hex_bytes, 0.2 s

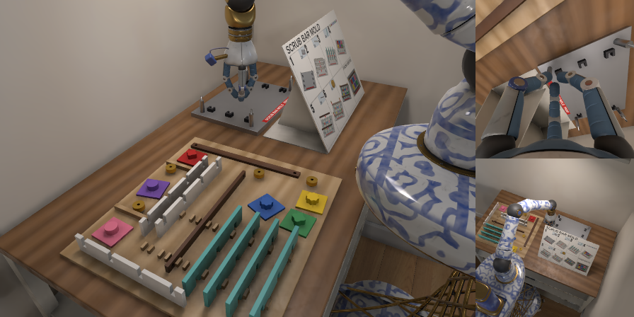R 2 402 859, 0 100 -1, -8 1 100, 10, tips 0 -13 147, 11 6 146, -11 6 146. Base. Camera 522, -1 59 81, 100 2 0

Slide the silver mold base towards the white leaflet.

8038478268038009E8EDE800800800800800800800800800800800800
